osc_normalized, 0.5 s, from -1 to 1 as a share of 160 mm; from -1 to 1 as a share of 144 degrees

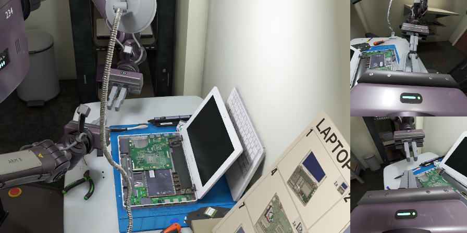R 340 57 151, 4 96 -27, 100 -4 -1, 1. L 356 121 169, 0 -96 -27, -100 -1 3, 12. Base. Camera 718 -893 916, -14 79 -59, 98 21 4

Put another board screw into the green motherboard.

[0.001, -0.008, 0.162, 0.119, -0.010, 0.000, 0.95, -0.075, -0.149, 0.089, -0.069, -0.010, -0.018, 0.79, 0.000, 0.000, 0.000]
